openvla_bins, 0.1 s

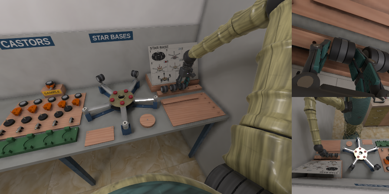R 287 -102 936, -1 72 70, -97 16 -18, 56. Base. Head -24 42. Camera 624, 0 -75 -66

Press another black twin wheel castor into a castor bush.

128 131 130 128 128 128 128 128 128 128 128 128
